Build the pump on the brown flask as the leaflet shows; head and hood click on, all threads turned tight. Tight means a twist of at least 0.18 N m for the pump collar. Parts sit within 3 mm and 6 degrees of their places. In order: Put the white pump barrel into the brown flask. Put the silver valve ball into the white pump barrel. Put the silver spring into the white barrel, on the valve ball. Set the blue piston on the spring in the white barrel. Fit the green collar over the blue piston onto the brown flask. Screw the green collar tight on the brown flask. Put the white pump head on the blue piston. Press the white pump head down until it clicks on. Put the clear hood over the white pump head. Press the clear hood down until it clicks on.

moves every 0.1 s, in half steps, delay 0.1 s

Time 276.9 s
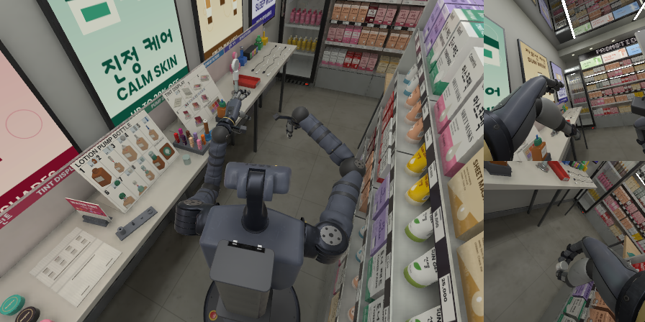C547 R556700484500600500507500600015t515531624i523561625m506561625r490543556l478542551e602675398 L502652478557541571505585447096t515512623i521394624m504394625r487393622l472396602e454729416

R500458500e500458500 L498458499e500458500
R500460500e500460500 L500460500e501460498
R500458500e500458500 L500456500e500458500
R501460498e500458500 L500458500e500458500
R501456498e500458500 L500456500e500458500
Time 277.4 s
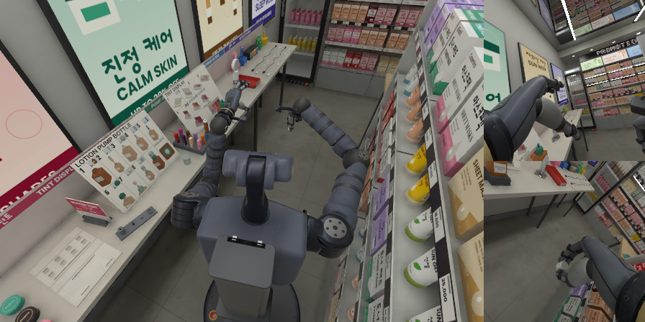C547 R556688484500600500507500600015t515531624i523561625m506561625r490543556l478542551e602664398 L502640478557541571505585447096t515512623i521394624m504394625r487393622l472396602e454718416

R500458500e500458500 L500458500e501458498
R500456500e500456500 L501456498e500456500
R500458500e500458500 L501458498e500460500
R500456500e500458500 L500458500e499458502
R500458500e500460500 L500460500e500460500
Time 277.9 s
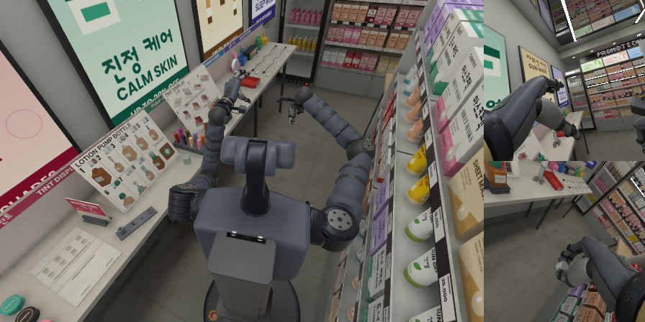C547 R556677484500600500507500600015t515531624i523561625m506561625r490543556l478542551e602652398 L502629477557541571505585447096t515512623i521394624m504394625r487393622l472396602e454706416

R500460500e500460500 L500460500e501460498
R498460499e500458500 L500458500e501460498
R498458499e500458500 L500458500e500458500
R501458498e500458500 L500458500e500458500
R501456498e500458500 L500456500e499456502
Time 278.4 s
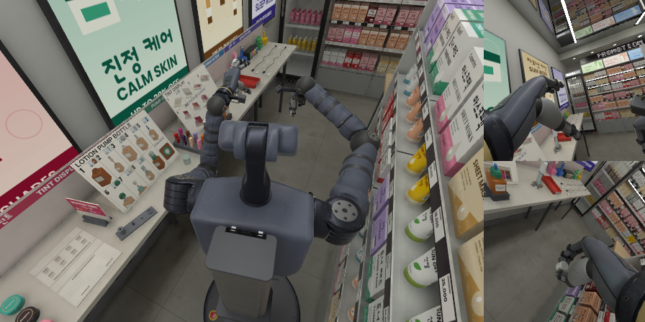C547 R555666484500600500507500600015t515531624i523561625m506561625r490543556l478542551e602641398 L502618478557541571505585447096t515512623i521394624m504394625r487393622l472396602e454695416

R500458500e500458500 L500458500e500458500
R500458500e500458500 L499460497e500460500
R500460500e500460500 L499460497e500460500
R500460500e500460500 L500458500e500460500
R500460500e500460500 L500460500e500460500
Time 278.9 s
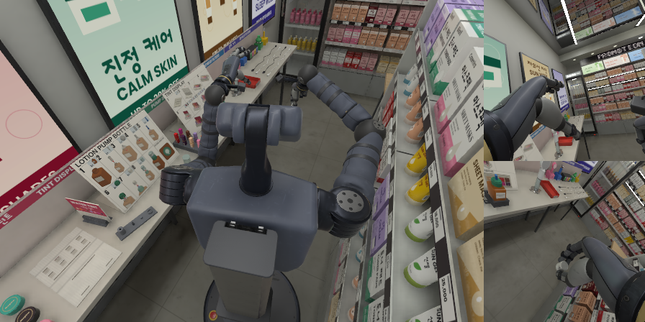C547 R556655484500600500507500600015t515531624i523561625m506561625r490543556l478542551e602630398 L502607478557541571505585447096t515512623i521394624m504394625r487393622l472396602e454684416

R500460500e500462500 L500462500e500462500
R500464500e500464500 L500466500e499466497
R500472500e503466499 L500472500e498470493
R500482500e503476499 L501480498e498480493
R501490498 Le500488496
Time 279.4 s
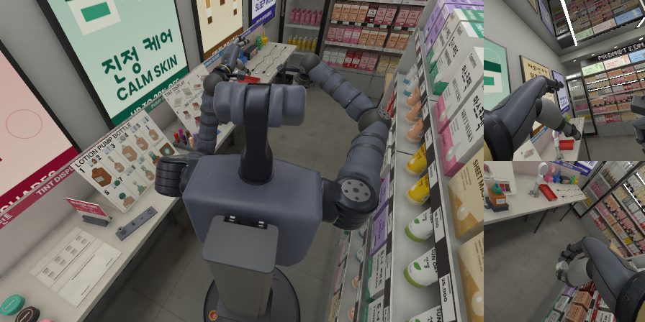C547 R556645484500600500507500600015t515531624i523561625m506561625r490543556l478542551e602620398 L502597478557541571505585447096t515512623i521394624m504394625r487393622l472396602e454675415

L500496500
R500498500
hold
hold
hold
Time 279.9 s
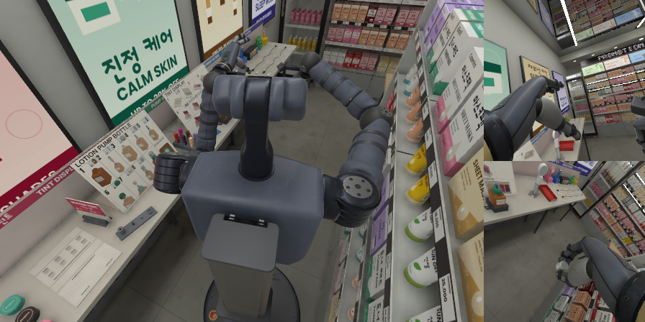C547 R556644484500600500507500600015t515531624i523561625m506561625r490543556l478542551e603619398 L502596478557541571505585447096t515512623i521394624m504394625r487393622l472396602e454673415

B502500500
B510500500
B521500500
B532500498
B542500497
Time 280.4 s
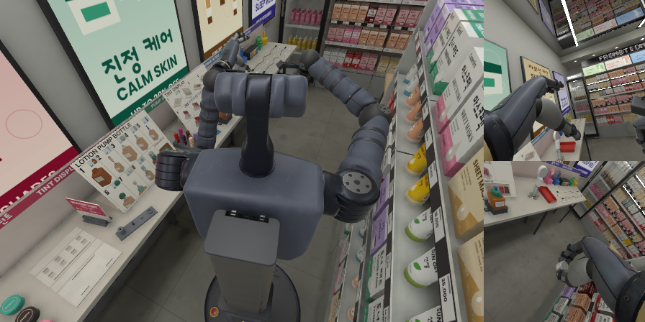C547 R555643488500600501506499600015t515531624i523561625m506561625r490543556l478542551e603618403 L501595482557540572506585448096t515512623i521394624m504394625r487393622l472396602e454673418

B550500497
B557499497
B561499497
B564499500
B565500502
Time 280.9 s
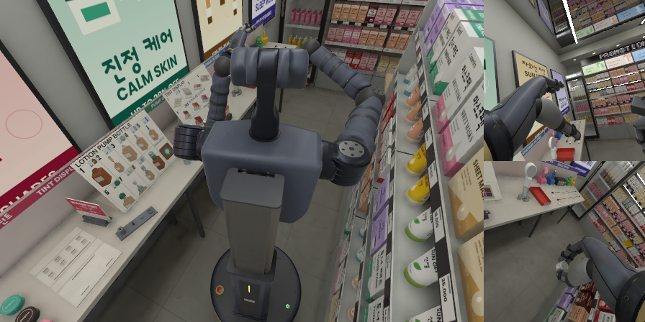C547 R563644517500600500507500600015t515531624i523561625m506561625r490543556l478542551e609618429 L509596511557541571505585447096t515512623i521394624m504394625r487393622l472396602e461673446

B564500501
B561500500
B556500500
B549500500
B540500500
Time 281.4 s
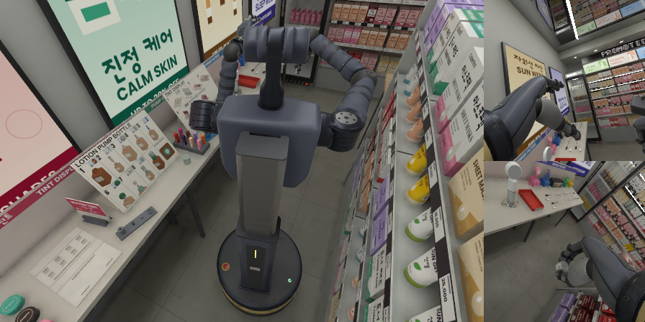C547 R569644550500600500507500600015t515531624i523561625m506561625r490543556l478542551e616618462 L515596544557541571505585447096t515512623i521394624m504394625r487393622l472396602e467673478

B530500500
B519500500
B508500501
B502500505
B500500513
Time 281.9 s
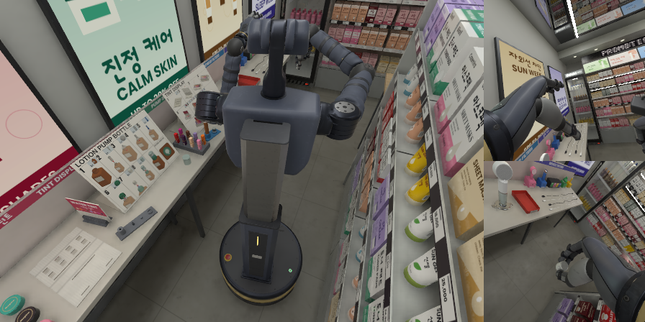C547 R572644561500600500507500600015t515531624i523561625m506561625r490543556l478542551e619618475 L518596556557541571505585447096t515512623i521394624m504394625r487393622l472396602e470673492

B500500523
R496502505 L496502505 B499500532
B500500540
R496500500 L496500500 B500500547
L497498497 B500500554
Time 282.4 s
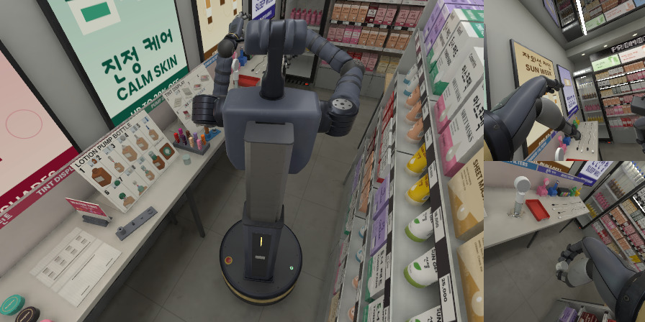C547 R554644566500600500496500600015t515531624i523561625m506561625r490543556l478542551e611618484 L501596554549541577511585448096t515512623i521394624m504394625r487393622l472396602e462673487

B500500561
R498498499 L497500497 B500500567
B500500572
R496500499 B500500576
B500500579
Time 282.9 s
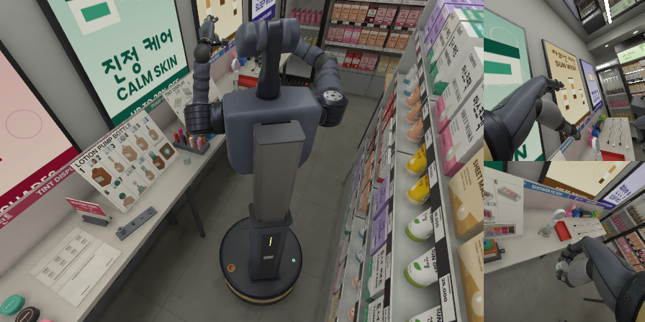C547 R512644570500600500472500596015t515531624i523561625m506561625r490543556l478542551e589618503 L464596545529541586523585452096t515512623i521394624m504394625r487393622l472396602e443673472

B499500582
L501498498 B499500583
B500500584
B500500583
B500500581
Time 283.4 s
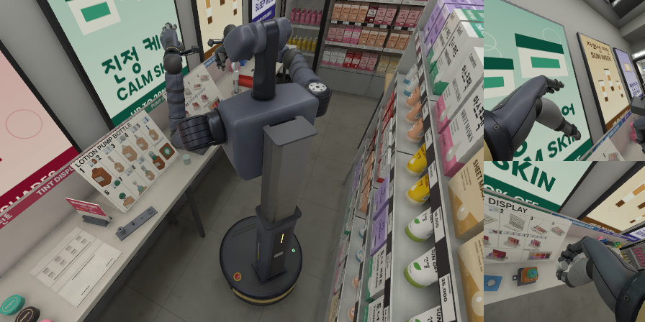C547 R461644559500600500445500583015t515531624i523561625m506561625r490543556l478542551e554618519 L422596521502541591536585461096t515512623i521394624m504394625r487393622l472396602e424673446

B500500578
B500500574
B500500570
B500500564
B500500557
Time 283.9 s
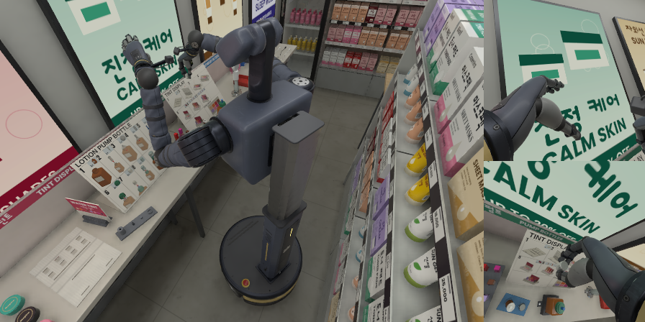C547 R419644537500600500424500565015t515531624i523561625m506561625r490543556l478542551e518618524 L392596490477541588546585473096t515512623i521394624m504394625r487393622l472396602e415673417

B500500550
R504498501 B500500543
L503500503 B500500535
R503500503 B500500526
B500500516
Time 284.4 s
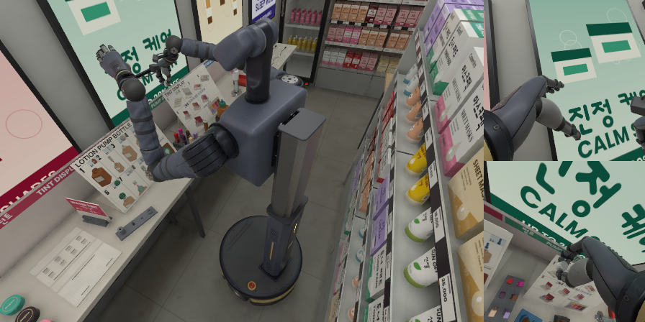C547 R397644519500600500414500551015t515531624i523561625m506561625r490543556l478542551e496618523 L378596468462541583549585481096t515512623i521394624m504394625r487393622l472396602e413673398

R503500503 L503500503 B499500507
hold
hold
hold
hold
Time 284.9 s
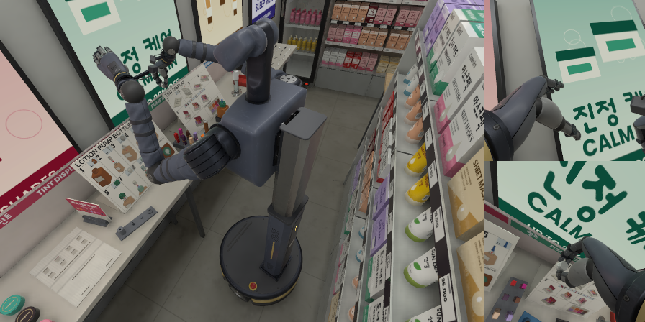C547 R396644517500600500413500550015t515531624i523561625m506561625r490543556l478542551e493618522 L378596465461541582550585482096t515512623i521394624m504394625r487393622l472396602e414673395

R515504506500494500500
R537508516500486500500
R565512531500478500500
R585516540500470500500t502510497i499494498m500497499
R595520544500466500500
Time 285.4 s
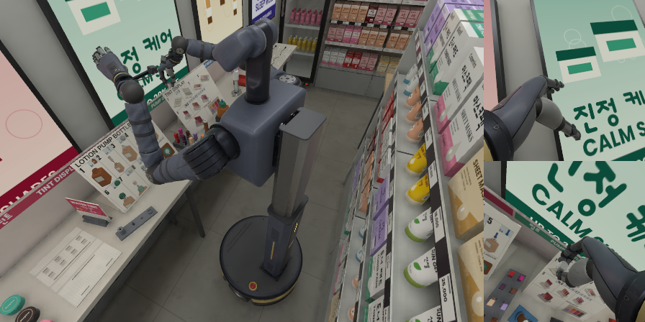C547 R405646521500600500408500539015t515531624i523561625m506561625r490543556l478542551e501621527 L377596465461541583550585482096t515512623i521394624m504394625r487393622l472396602e414673395

R595522542498464499500
R593522543498464499500e603518528
R590524546500462500500
R586530551500462500500
R580534553498464499500
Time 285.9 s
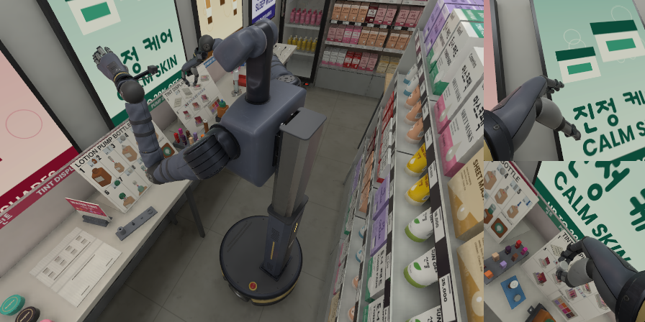C547 R430652533499600501400499506015t516532624i524561625m506562625r490543556l478542551e528627535 L377596465461541583550585482096t515512623i521394624m504394625r487393622l472396602e413673395

R576540558499466497500
R573544561501466498500
R568550564500464500500
R563552566500464500500
R560556567500464500500
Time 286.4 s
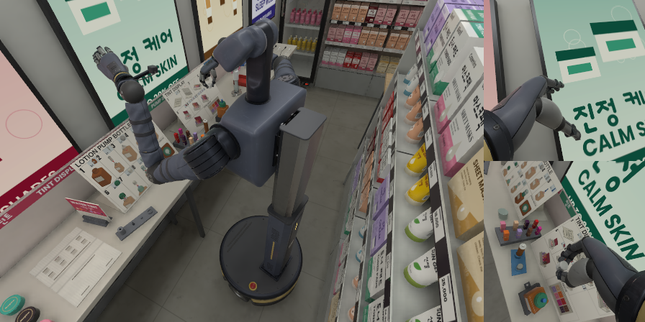C547 R450664549500600500404500474015t516532624i524561625m506562625r490543556l478542551e545633535 L378596465461541583550585482096t515512623i521394624m504394625r487393622l472396602e413673395

R555558563500466500500e505512498
R542566548501474498500e501514496
R526568529503484499500e499516497
R512558513
R503536503
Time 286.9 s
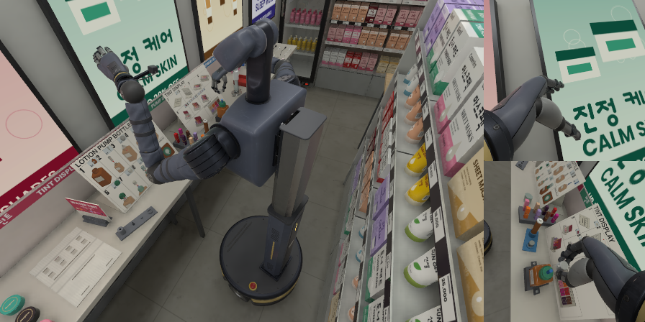C547 R461681561500600500412500453015t516532624i524561625m506562625r490543556l478542551e547637534 L378596466461541582550585482096t515512623i521394624m504394625r487393622l472396602e414673395

R498518499
R499504497
hold
hold
Rt500509498
hold
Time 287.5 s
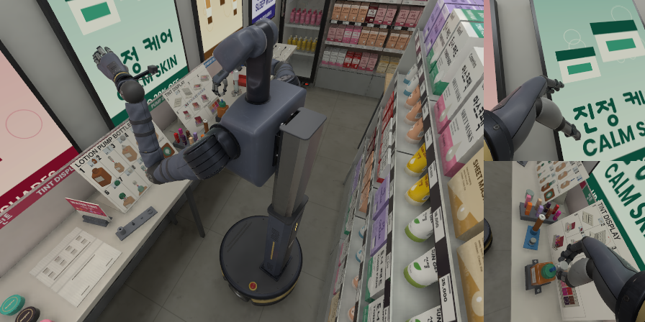C547 R461684561500600500412500453015t516532624i524561625m506562625r490543556l478542551e547639534 L377596465461541582550585482096t515512623i521394624m504394625r487393622l472396602e413673395

hold
R500510500499500497500
R501522498
R500526496499500497500
R501522498499500497500
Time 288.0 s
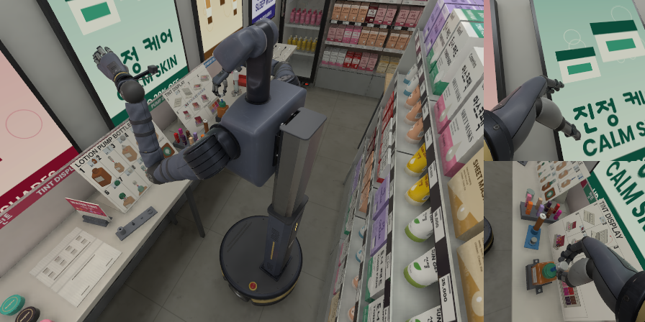C547 R461686561501600500412501453015t515531624i523561625m506562625r490543556l478542551e547640534 L378596465461541582550585482096t515512623i521394624m504394625r487393622l472396602e413673395

R500514500
R500508500
R500506500
R500506500
R500504500
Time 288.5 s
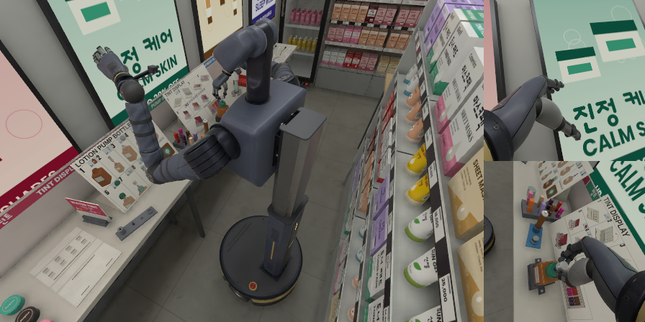C547 R461690561502600499412502453015t515531624i523561625m506562625r490543556l478542551e546641534 L377596466461541582550585482096t515512623i521394624m504394625r487393622l472396602e413673395

R500506500
hold
hold
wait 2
Rt502510497
hold
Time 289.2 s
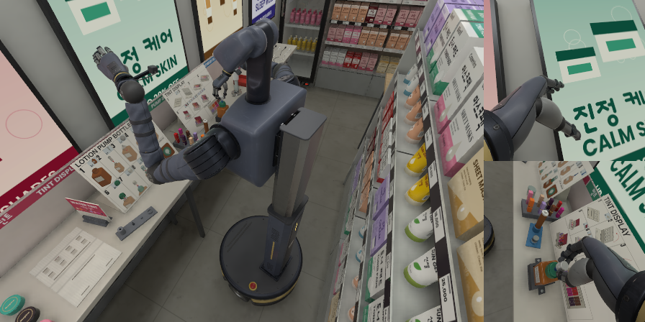C547 R461691561502600499412502453015t515531624i524561625m506561625r490543556l478542551e546641534 L378596465461541583550585482096t515512623i521394624m504394625r487393622l472396602e413673395

hold
R503504499
hold
hold
hold
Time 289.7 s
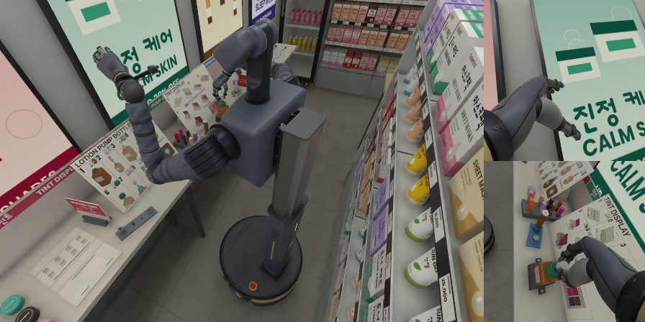C547 R462691561502600499412502453015t515532624i524561625m506561625r490543556l478542551e546641534 L378596465461541582550585482096t515512623i521394624m504394625r487393622l472396602e413673395

R503506499
hold
hold
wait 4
R502506501
R502508501
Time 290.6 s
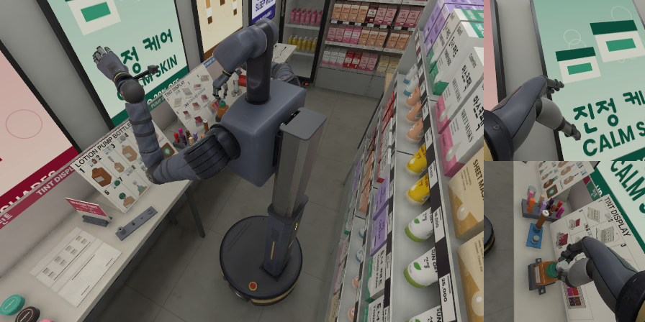C547 R462691561502600499412501453015t515532624i524561625m506561625r490543556l478542551e546641534 L378596465461541583550585482096t515512623i521394624m504394625r487393622l472396602e413673395

R504510501
hold
R504510501
hold
hold
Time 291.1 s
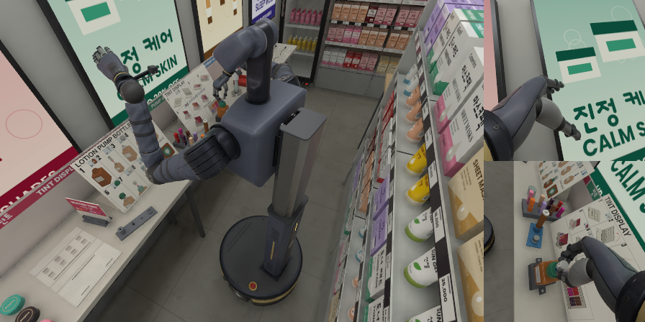C547 R462691561502600499412501453015t515532624i524561625m506561625r490543556l478542551e547641534 L378596465461541583550585482096t515512623i521394624m504394625r487393622l472396602e413673395

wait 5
R502506501498500499500
R501506503496500500500
R501506503494500500500
R501504503493500502500
R501504503493500502500
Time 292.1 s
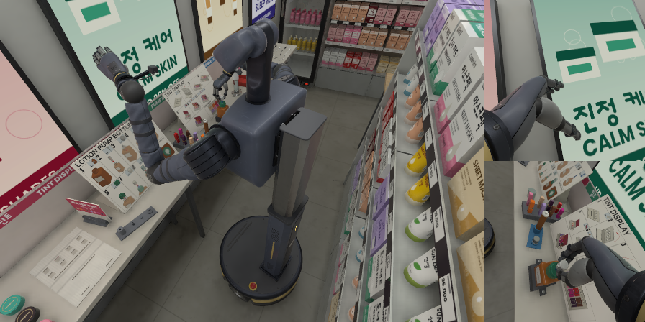C547 R462691561501600496412499452015t516532624i524561625m506561625r490543556l478542551e546642534 L378596465461541583550585482096t515512623i521394624m504394625r487393622l472396602e413673395

R501504503493500502500
R501502503494500500500
hold
R500504500
hold
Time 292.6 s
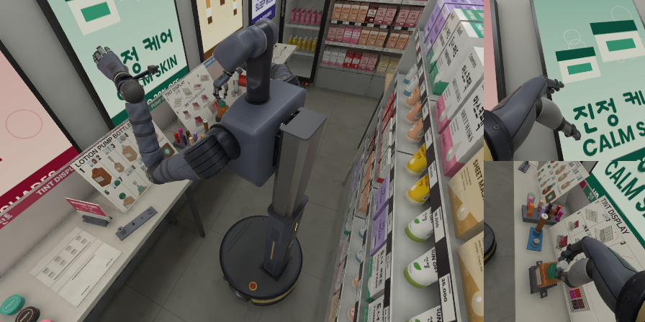C547 R462691561500600492412496453015t516532624i524562625m506561625r490543556l478542551e545642533 L377596465461541582550585482096t515512623i521394624m504394625r487393622l472396602e413673395

hold
hold
R500502500
R500500500
hold
R500498500
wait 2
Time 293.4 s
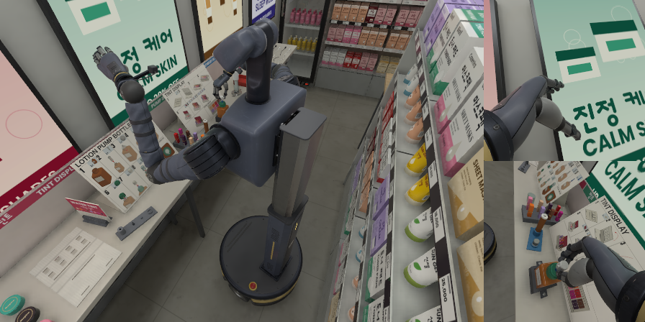C547 R462691561500600492412496453015t516532624i524562625m506561625r490543556l478542551e544642534 L378596466461541582550585482096t515512623i521394624m504394625r487393622l472396602e413673395

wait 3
R502504501
R502506501
R502508501
R502508501
R502508501
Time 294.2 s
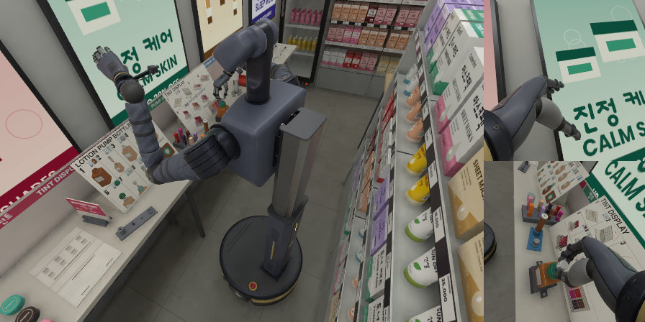C547 R462691561500600492412496453015t516532624i524562625m506561625r490543556l478542551e545642533 L378596465461541583550585482096t515512623i521394624m504394625r487393622l472396602e413673395

hold
hold
Rt501511497i499493498m499496499
R501508503t502517494i499490496m499493497l500500501
R502510501t502518494i498489496
R502512501t502518494m500493497
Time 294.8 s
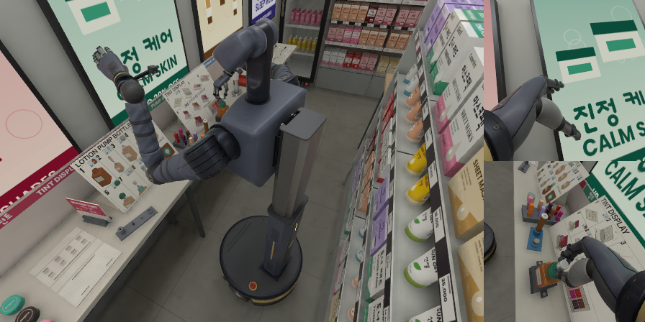C547 R462691561500600492412496453013t516533624i524561625m505561624r490543556l478542551e545642533 L378596465461541583550585482096t515512623i521394624m504394625r487393622l472396602e413673395

Rm500493498l501500500
R502512501
R502514501
R502516501
hold
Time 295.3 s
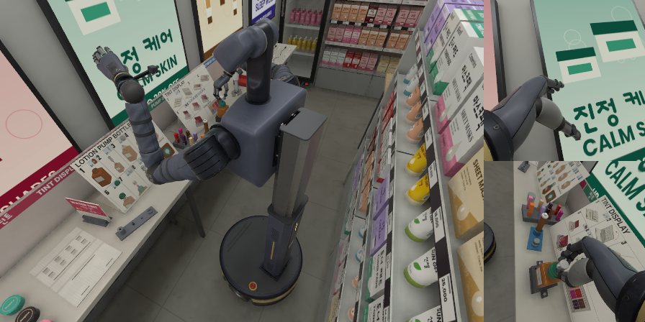C547 R462692561500600492412496453013t516533624i524561625m505560624r490543556l478542551e545643533 L378596465461541583550585482096t515512623i521394624m504394625r487393622l472396602e413673395

hold
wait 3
Rt501522492i498486495m500492497
R504514501t502523491
R504516501
R504518501m501491497
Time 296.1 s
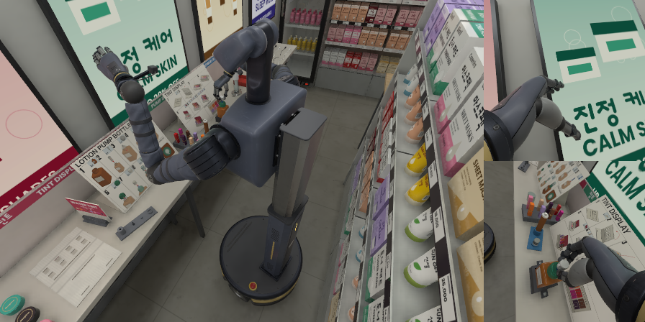C547 R462692561500600492412496453013t515533623i524561625m505560624r490543556l478542551e545643533 L378596465461541583550585482096t515512623i521394624m504394625r487393622l472396602e413673395

R504518501
R504520501
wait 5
R502514501
R502512501
R502508501
R500506500
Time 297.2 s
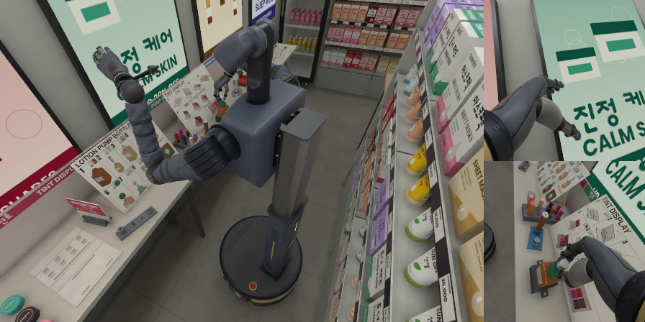C547 R462693561500600492412496453013t515533623i525561625m506561625r490543556l478542551e545643533 L378596465461541583550585482096t515512623i521394624m504394625r487393622l472396602e413673395

R499504502
R499502502
R500500500
R500498500
hold
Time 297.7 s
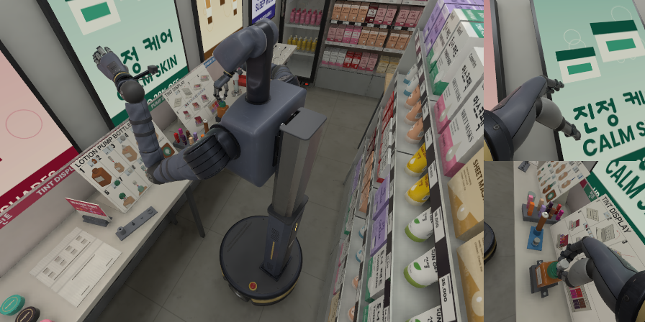C547 R462692561500600492412496453013t515533623i525561625m506561625r490543556l478542551e544643533 L378596465461541582550585482096t515512623i521394624m504394625r487393622l472396602e413673395

Rt503522492i497485494m499489495
hold
hold
hold
Rt502512497i498493498m500495498
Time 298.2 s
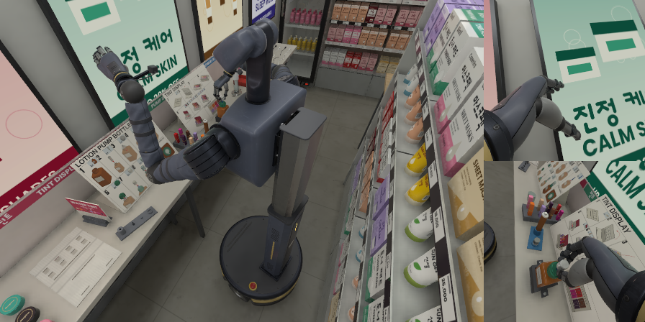C547 R462692561501600492412496453013t515532624i525561625m505560625r490543556l478542551e544643533 L377596466461541582550585482096t515512623i521394624m504394625r487393622l472396602e413673395

Rt500501500i500501500m500500501
Rt500499500i500502500m500502500
Rt500498500i500503500m500503500
Rt500497499i500503500m500504499
Rt500492500i500508500m500509500r500499502l500499501
Rt500492500m501509500r500498505l501498505
Ri499505500r500499504l500499503
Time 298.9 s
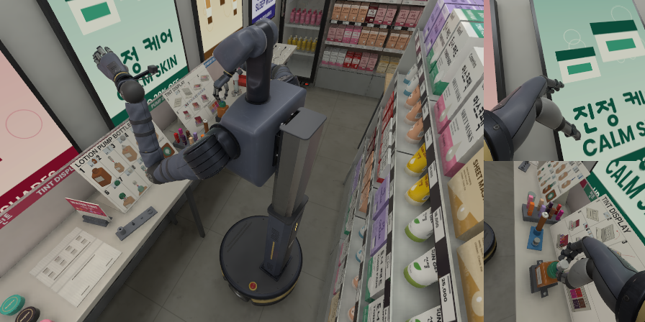C547 R462692561500600492412496453024t515528624i525567625m505566625r490543557l478542551e544643533 L377596466461541582550585482096t515512623i521394624m504394625r487393622l472396602e413673395

Rr500497504l501498503
Rr500498504l501498503
hold
Ri500501500l500500502
Rr500500502l500500501
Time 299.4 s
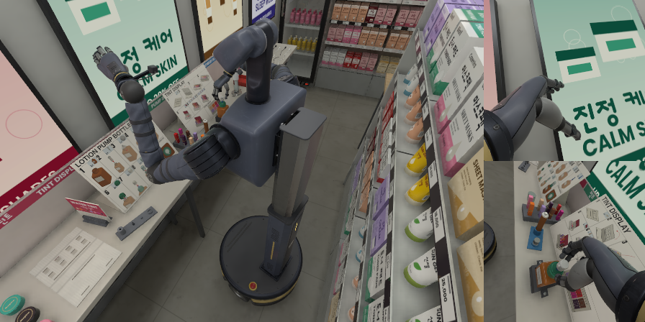C547 R462692561500600492412496453035t515522624i524572625m506572625r490540564l479538557e544643533 L377596466461541582550585482096t515512623i521394624m504394625r487393622l472396602e413673395

Rl500500501
Rr500501501l500500501
Rr500501501
Rl500501501
R498492499502500501500
R499480497506500500500
R497468497510500502500
R496460494513500500500e516476504
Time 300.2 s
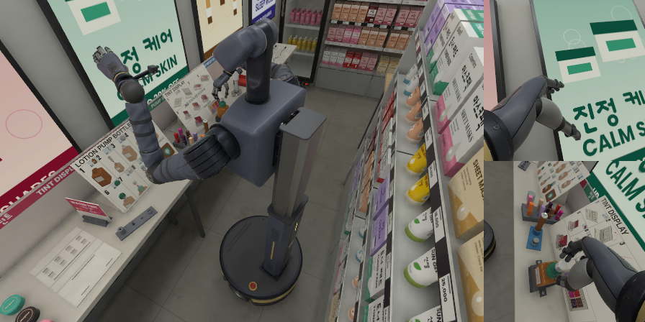C547 R462690561500600495412498453036t515522624i524572625m506572625r490540566l478539560e545642533 L377596466461541582550585482096t515512623i521394624m504394625r487393622l472396602e413673395

R487468489509500499500
R475484482504500500500
R469500480
R478508490
R489508494
